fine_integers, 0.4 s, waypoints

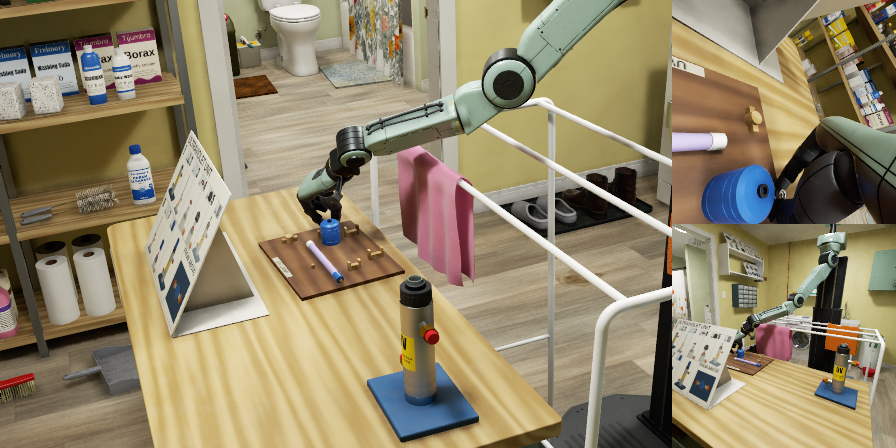R 619 -434 31, -28 -25 -93, 67 -75 0, 3, tips 19 40 149, 22 71 151, 8 53 90, -13 49 80. Camera 1108 1253 830, -26 -87 -42, -94 32 -8
61878,-43389,3072,27593,10516,-5374,315,1937,3960,14895,2156,7120,15070,809,5251,8974,-1328,4871,7975

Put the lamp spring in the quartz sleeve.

61885,-43398,3359,27594,10514,-5372,0,2037,4460,14695,2253,6488,14858,810,5258,8496,-1328,4871,7575
